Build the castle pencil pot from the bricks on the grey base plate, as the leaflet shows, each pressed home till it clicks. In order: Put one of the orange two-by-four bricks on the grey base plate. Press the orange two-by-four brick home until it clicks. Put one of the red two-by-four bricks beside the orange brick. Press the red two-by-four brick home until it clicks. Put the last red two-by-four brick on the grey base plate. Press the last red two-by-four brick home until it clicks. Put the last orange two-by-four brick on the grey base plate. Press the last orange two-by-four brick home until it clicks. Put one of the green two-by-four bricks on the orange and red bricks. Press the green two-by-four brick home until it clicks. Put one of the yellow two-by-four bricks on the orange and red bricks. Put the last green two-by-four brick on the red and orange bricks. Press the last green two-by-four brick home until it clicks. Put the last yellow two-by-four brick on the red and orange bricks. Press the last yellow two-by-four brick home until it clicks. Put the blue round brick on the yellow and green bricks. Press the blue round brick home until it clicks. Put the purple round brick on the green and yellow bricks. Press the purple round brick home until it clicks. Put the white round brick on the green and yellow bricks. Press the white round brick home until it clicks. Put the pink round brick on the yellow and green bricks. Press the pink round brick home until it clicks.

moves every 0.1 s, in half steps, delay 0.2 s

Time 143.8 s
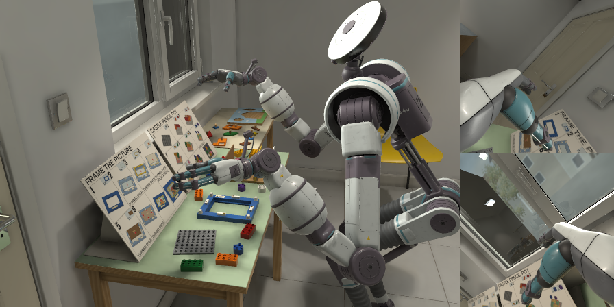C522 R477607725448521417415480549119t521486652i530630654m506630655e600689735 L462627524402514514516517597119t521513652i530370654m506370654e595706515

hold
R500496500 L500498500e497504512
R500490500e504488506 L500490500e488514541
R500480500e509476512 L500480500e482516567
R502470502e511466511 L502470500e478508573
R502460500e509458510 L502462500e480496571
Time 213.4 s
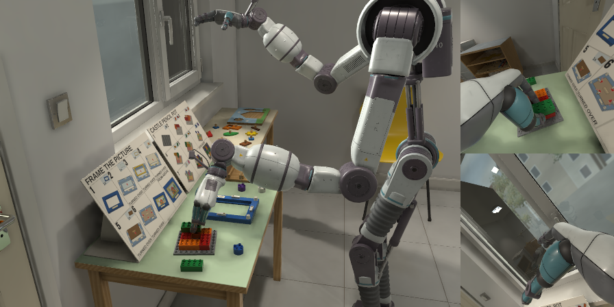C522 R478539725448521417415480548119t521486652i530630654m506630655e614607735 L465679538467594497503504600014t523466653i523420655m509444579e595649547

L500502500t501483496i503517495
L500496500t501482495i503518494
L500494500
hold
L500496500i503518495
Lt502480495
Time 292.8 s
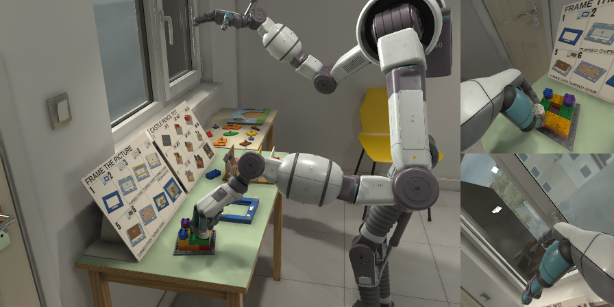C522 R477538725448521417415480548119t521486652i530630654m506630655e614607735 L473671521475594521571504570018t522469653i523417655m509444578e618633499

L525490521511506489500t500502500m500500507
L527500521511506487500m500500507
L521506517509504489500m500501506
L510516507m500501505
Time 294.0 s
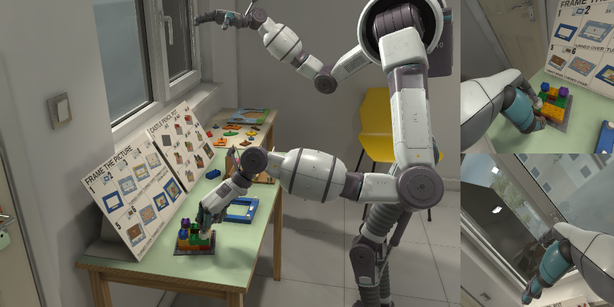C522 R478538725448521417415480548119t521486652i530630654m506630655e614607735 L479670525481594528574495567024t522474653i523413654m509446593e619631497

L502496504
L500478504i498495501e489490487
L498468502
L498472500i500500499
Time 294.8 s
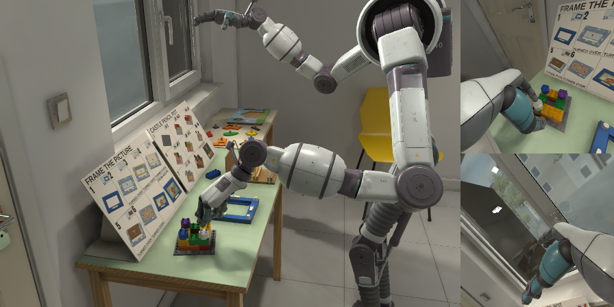C522 R477538725448521417415480548119t521486652i530630654m506630655e614607735 L479665526484594529574492567026t522474653i522409654m509445593e618630495

L492488502500508498500t500506500i500494500
L484470505498518498500t500508500i500493499
L480434507496534498500i500494500
L481402515496548498500
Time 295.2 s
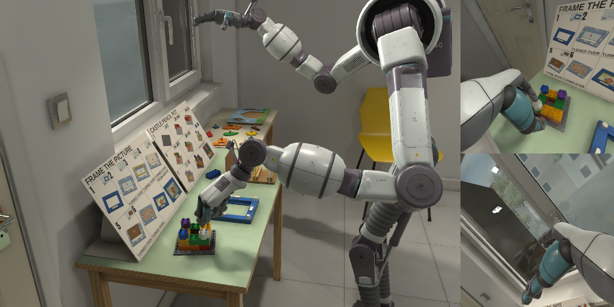C522 R477538725448521417415480548119t521486652i530630654m506630655e614607735 L478664527486594530576491564031t521478653i522406655m509445593e615628492

L482386533498554500500e446420423
L481394557498558500500
L475426589498558500500
L466460614500558500500
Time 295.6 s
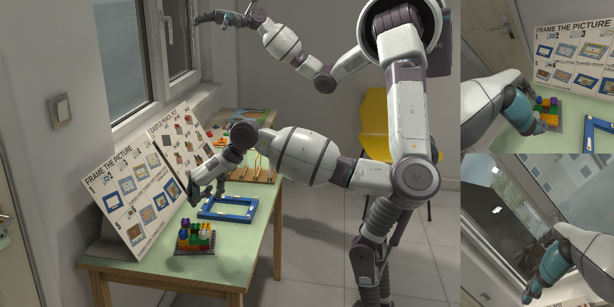C522 R477538725448521417415480548119t521486652i530630654m506630655e614607735 L475645531496595530593493536038t521482653i522401655m509445593e604613478

L461488626500558500500
L461498630500558502500
L463502628500556502500
L463502626500556502500e393474528
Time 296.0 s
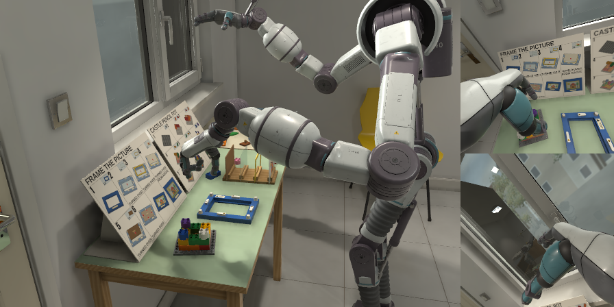C522 R477539725448521417415480548119t521486652i530630654m506630655e614607735 L469637555507596527600494495038t521482653i522401655m509445593e584604477

L464500620502554502500e398480540
L466502616502550504500e414520571
L466500618502550504500e423548600
L469508624502552502500e418544611
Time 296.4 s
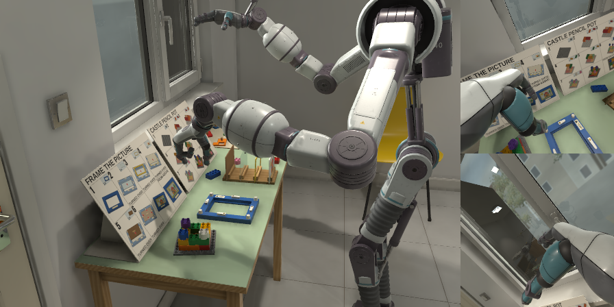C522 R477539725448521417415481548119t521486652i530630654m506630655e614607735 L463637580516596521590494458038t521482653i522401655m509445593e563602487

L471502630502554504500e414524607
L483502633502556504500e420514606
L505502634500558504500
L523498631502556504500
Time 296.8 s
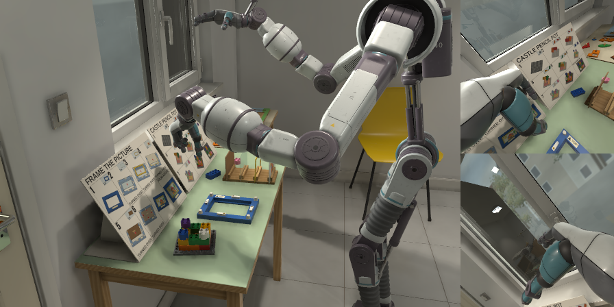C522 R477538725448521417415480548119t521486652i530630654m506630655e614607735 L458638606521597515568496427038t521482653i522401655m509445593e547608510

L541498626502556504500
L553498619502556502500
L558494615502558502500
L560496613502556502500
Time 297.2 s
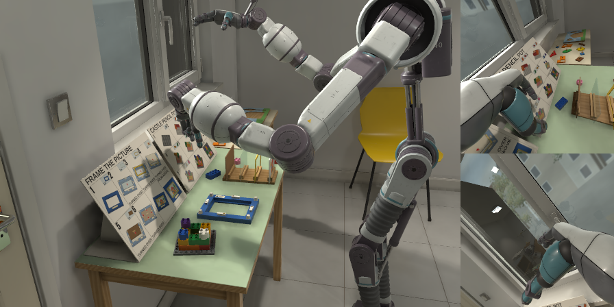C522 R477539725448521417415481548119t521486652i530630654m506630655e614607735 L465638632522597506533498406038t521482653i522401655m509445593e537609529

L562498615502556502500
L562498615502556502500
L560494615504558502500
L560494613504556500500
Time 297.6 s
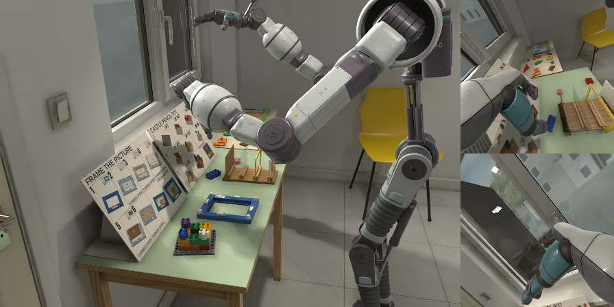C522 R477539725448521417415480548119t521486652i530630654m506630655e614607735 L478637655521598498493499400038t521482653i522401655m509445593e530609549

L560504613502556500500
L560520609502556500500
L549548593504558500500
L534584566504556500500
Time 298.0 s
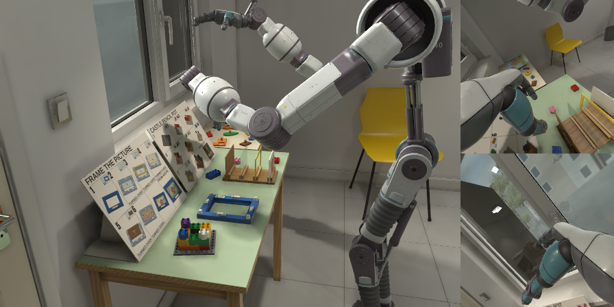C522 R477538725448521417415480548119t521486652i530630654m506630655e614607735 L491637677518598492453501412038t521482653i522401655m509445593e527606574

L520612535504556502500
L513624511504556502500e504486570
L516616493504554502500e493476548
L525600483502548500500e498486532
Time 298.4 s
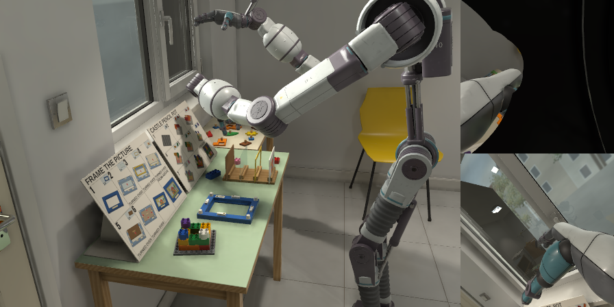C522 R477539725448521417415481548119t521486652i530630654m506630655e614607735 L498656689514598488422503438038t521482653i522401655m509445593e529604593

L529578482502536500500e507504522
L520554491
L506528498500506502500
L500512500
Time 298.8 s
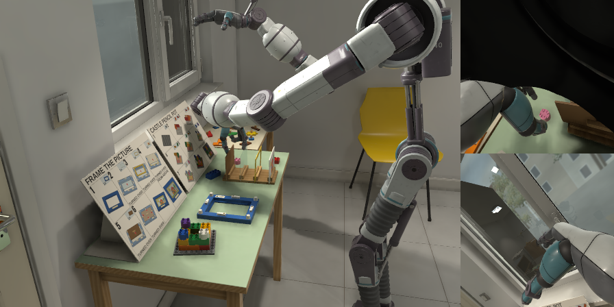C522 R477539725448521417415481548119t521486652i530630654m506630655e614607735 L503675686510598486407505464038t521482653i522401655m509445593e529604598

hold
hold
hold
L500500500
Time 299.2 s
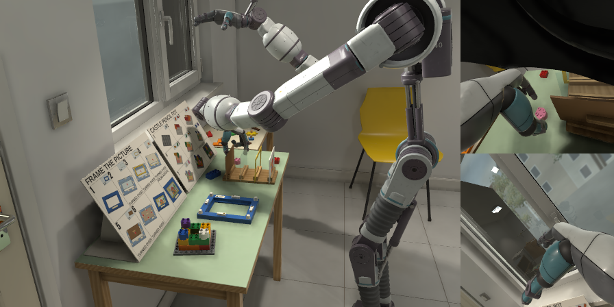C522 R477539725448521417415480548119t521486652i530630654m506630655e614607735 L503678686510598485406504465038t521482653i522401655m509445593e530604598

hold
L500506500t500495500i500503500
L500514502t500491500i500507500
L500524502t500488500i500510500
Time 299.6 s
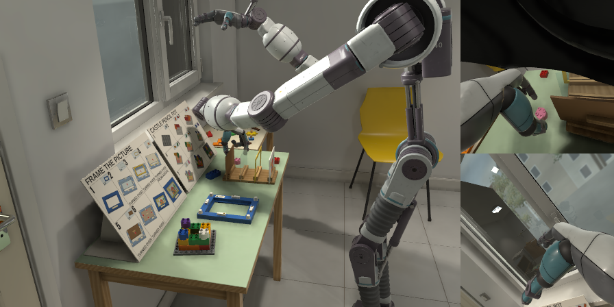C522 R477538725448521417415480548119t521486652i530630654m506630655e614607735 L503678686509598485406504465037t521482653i522402655m509445593e530604599

L498530502t500489500i501511500
L498528500502502500500t500491500i501511500
L500520502t500491500i501511500
L500512502t500499499i500504499
